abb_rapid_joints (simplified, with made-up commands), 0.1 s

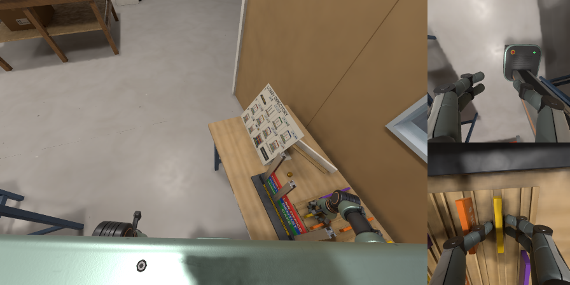R joints -6 31 57 37 -57 -38, 305 -503 39, 0 0 -100, 95 31 0, 21, tips 0 -19 145, 12 18 147, -12 18 147. L joints -51 4 139 1 -87 91, 152 252 241, 0 3 -100, -4 -100 -3, 49, tips 0 34 146, 12 -32 146, -12 -32 146. Torso joints 923. Base. Camera 121 0 942, 55 1 -83, 2 -100 0
T_ROB_R: MoveAbsJ [-5.5,30.7,57.1,37.3,-57.0,-37.6], v10, fine, tool0;
T_ROB_R: g_MoveTo 20.7;
T_ROB_R: Set_thumb [0.0,-19.5,145.4];
T_ROB_R: Set_index [11.5,18.4,146.7];
T_ROB_R: Set_middle [-11.5,18.2,146.8];
T_ROB_L: MoveAbsJ [-51.5,4.2,138.9,0.8,-87.5,90.9], v10, fine, tool0;
T_ROB_L: g_MoveTo 49.0;
T_ROB_L: Set_thumb [0.0,33.6,145.6];
T_ROB_L: Set_index [11.5,-32.5,146.5];
T_ROB_L: Set_middle [-11.5,-32.5,146.5];
Set_torso [923.3];
Set_base [0.0,0.0,0.0];

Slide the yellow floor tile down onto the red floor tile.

T_ROB_R: MoveAbsJ [-5.4,30.6,56.8,37.2,-56.9,-37.7], v20, fine, tool0;
T_ROB_R: g_MoveTo 10.6;
T_ROB_R: Set_thumb [0.0,-14.7,145.4];
T_ROB_R: Set_index [11.5,13.2,146.7];
T_ROB_R: Set_middle [-11.5,13.6,146.7];
T_ROB_L: g_MoveTo 49.6;
T_ROB_L: Set_thumb [0.0,33.8,145.6];
T_ROB_L: Set_index [11.5,-32.8,146.5];
T_ROB_L: Set_middle [-11.5,-32.8,146.5];
